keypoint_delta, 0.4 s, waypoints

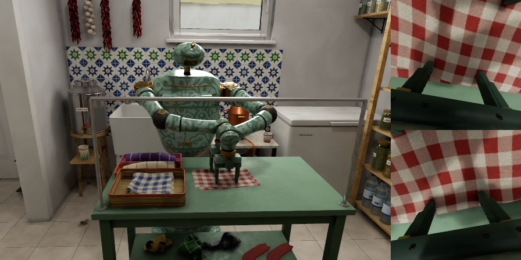R 130 575 1203, -1 100 1, -99 -1 -12, 78. L 147 574 1083, 0 100 1, 99 -1 13, 78. Base. Camera 596, 0 30 95, 100 -2 0

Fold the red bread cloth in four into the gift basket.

R500509500500501499500501501 L500509501500500497500500499 B500499500
